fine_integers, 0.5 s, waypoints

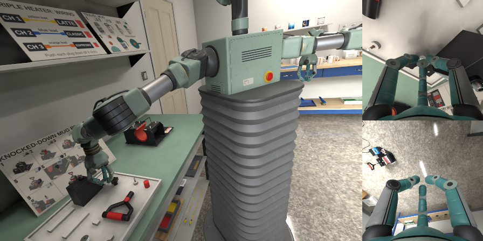R 104 -586 1096, 0 0 -100, 100 -6 0, 14, tips 0 -15 147, 13 8 146, -13 7 146. L 125 677 896, 1 0 -100, -41 91 0, 18, tips 0 17 146, 15 -9 146, -15 -8 146. Base. Camera -588 534 1372, 87 -32 -38, -39 -91 -15
10361,-58624,109631,22848,21552,-15,1410,0,-1532,14690,1285,753,14641,-1293,749,14642,12477,67725,89615,-6560,30647,5,1810,0,1718,14588,1505,-861,14578,-1469,-780,14563,0,0,0

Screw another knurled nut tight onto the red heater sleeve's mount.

10457,-58643,109605,22862,21566,-10,1432,0,-1522,14688,1320,809,14669,-1327,806,14670,29880,58406,95480,-11101,29380,-10,338,0,543,14050,-126,73,13671,103,8,13679,-6,7,0
